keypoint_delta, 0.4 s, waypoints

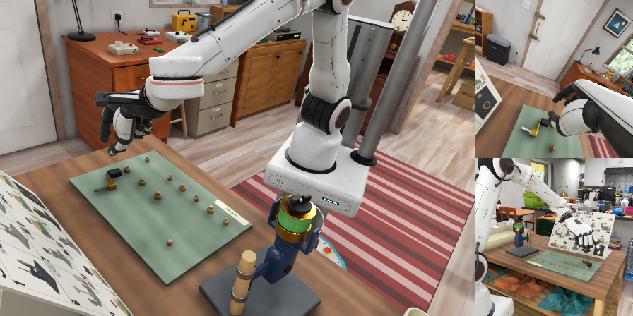R -210 425 631, -18 98 1, -56 -11 82, 2, tips 30 77 168, 30 139 179, 9 62 105, -14 57 94, -31 55 84. Base. Camera 520, 8 53 84, 99 -15 0

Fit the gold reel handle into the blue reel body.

R553529470434481508438475499t500502499i500493500m500500500r500500500l500500500 B500500500
